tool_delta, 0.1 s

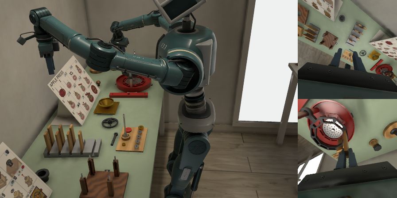R -204 742 1902, 13 95 28, -91 0 41, 9. L -406 477 1074, -1 100 0, -22 0 97, 34. Base. Camera 973, -2 51 86, 100 4 0

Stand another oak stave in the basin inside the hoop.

R502500506500500500491 L500500500 B500500500
